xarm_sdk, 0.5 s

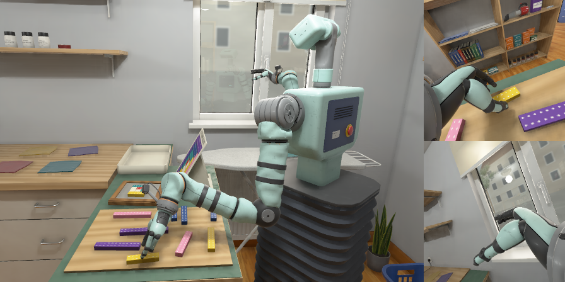R 515 -227 499, 74 64 -19, 66 -65 38, 81, tips 13 -10 103, 18 89 104, 3 90 105. L 132 641 46, 25 43 -87, 86 -50 -1, 26, tips 13 -13 105, 13 -66 105, 5 -37 62. Base. Camera -496 944 551, 72 -64 -27, -66 -75 2
right.set_servo_cartesian([514.9, -227.4, 498.8, 117.0, -64.7, 106.1])
right.set_gripper_position(850)
right.move_thumb(12.6, -10.3, 103.3)
right.move_index(17.8, 89.0, 104.3)
right.move_middle(3.4, 89.6, 105.3)
left.set_servo_cartesian([131.9, 640.6, 46.5, -179.6, -29.9, 59.6])
left.set_gripper_position(271)
left.move_thumb(12.6, -12.8, 104.6)
left.move_index(12.7, -65.6, 105.4)
left.move_middle(5.1, -36.6, 62.0)
base.move(0.0, 0.0, 0.0)

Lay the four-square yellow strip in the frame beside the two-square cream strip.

left.set_servo_cartesian([133.3, 640.9, 23.6, -180.1, -30.0, 59.4])
left.set_gripper_position(131)
left.move_thumb(12.7, -22.1, 104.7)
left.move_index(12.8, -56.1, 105.4)
left.move_middle(5.1, -36.6, 62.1)
